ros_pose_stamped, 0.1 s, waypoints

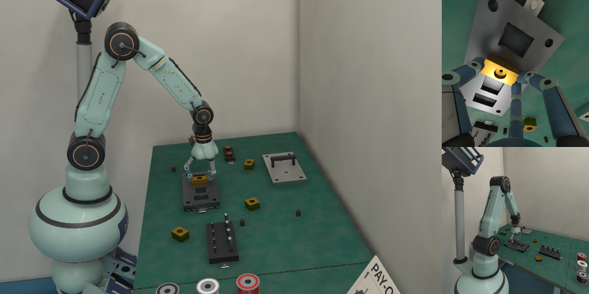R 347 57 48, -1 1 -100, 100 1 -1, 36, tips 0 -60 146, 7 6 145, -7 6 145. Base. Camera 369 -1341 817, 2 91 -42, 100 -6 -7
pose: {position: {x: 0.3467, y: 0.0567, z: 0.0481}, orientation: {x: -0.705, y: -0.709, z: 0.001, w: 0.007}}
gripper: {position: 0.0362}
thumb: {thumb_x: 0.0000, thumb_y: -0.0602, thumb_z: 0.1464}
index: {index_x: 0.0071, index_y: 0.0057, index_z: 0.1447}
middle: {middle_x: -0.0067, middle_y: 0.0059, middle_z: 0.1446}
base: {forward: 0.0000, left: 0.0000, turn_left: 0.000}

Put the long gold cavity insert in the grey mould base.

pose: {position: {x: 0.3467, y: 0.0567, z: 0.0411}, orientation: {x: -0.700, y: -0.714, z: 0.002, w: 0.002}}
gripper: {position: 0.0211}
thumb: {thumb_x: 0.0000, thumb_y: -0.0381, thumb_z: 0.1455}
index: {index_x: 0.0037, index_y: -0.0080, index_z: 0.1394}
middle: {middle_x: -0.0027, middle_y: -0.0078, middle_z: 0.1386}
base: {forward: 0.0001, left: -0.0001, turn_left: 0.000}
